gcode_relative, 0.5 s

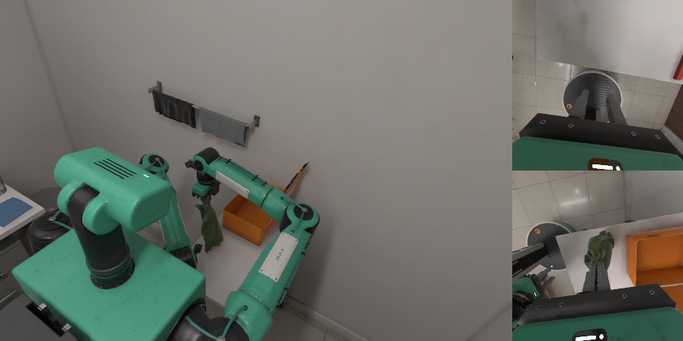R 523 125 250, 0 1 -100, 100 3 0, 3. L 296 23 67, 13 0 -99, 2 -100 0, 35. Base. Camera -135 -372 1063, 72 34 -61, 49 -86 10

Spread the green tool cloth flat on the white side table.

T1 G91 G1 X-3.3 Y-20.4 Z-45.2 A0.0 B0.0 C0.0 S3.3
T2 G91 G1 X0.1 Y-0.4 Z0.0
